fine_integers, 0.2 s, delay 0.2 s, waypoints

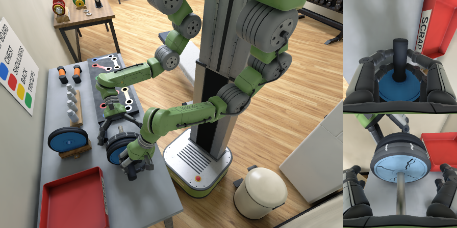R 467 -76 94, 35 79 -50, 92 -40 0, 126, tips 19 -88 137, 18 90 136, -18 89 136, -18 -90 136. L 518 45 81, 45 -21 -87, 80 -34 50, 23, tips 19 20 145, 18 -19 145, -18 -19 145, -18 20 146. Base. Camera 611 383 731, -45 -48 -75, -71 70 -3
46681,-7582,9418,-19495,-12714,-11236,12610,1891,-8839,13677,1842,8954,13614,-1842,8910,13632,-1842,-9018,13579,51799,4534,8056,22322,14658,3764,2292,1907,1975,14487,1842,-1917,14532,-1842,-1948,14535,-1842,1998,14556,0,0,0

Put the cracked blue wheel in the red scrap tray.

47743,-5238,7718,-19478,-12747,-11163,12610,1892,-8994,13574,1842,9048,13537,-1842,8993,13636,-1842,-9091,13639,51762,4521,8083,22303,14664,3741,836,1888,-2018,11891,1842,3488,10055,-1842,3449,10036,-1842,-3480,9912,-3,-4,0
